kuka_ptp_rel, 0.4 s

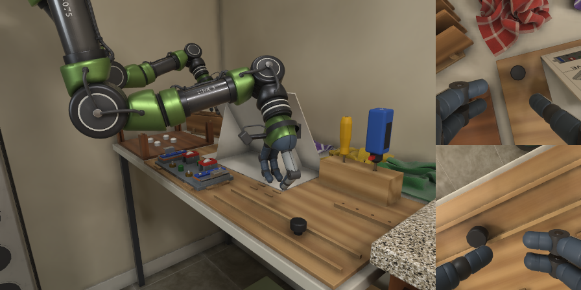R joints 20 0 102 -41 -100 -98, 416 -419 100, 0 0 -100, 35 94 0, 28, tips 0 -23 130, 12 22 131, -12 22 131. L joints 2 23 83 37 -99 69, 664 180 172, 37 2 -93, -31 -94 -14, 44, tips 0 31 145, 12 -30 147, -12 -30 147. Torso joints 739. Base. Camera -18 -831 366, 54 80 -28, 82 -57 -5

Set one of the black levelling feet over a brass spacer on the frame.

R: PTP_REL {A1 0.04, A2 -0.10, A3 0.17, A4 0.01, A5 0.00, A6 -0.05}
R: GRIP(27.5)
L: PTP_REL {A1 -0.95, A2 8.63, A3 -18.71, A4 0.45, A5 13.43, A6 23.21}
L: GRIP(44.0)
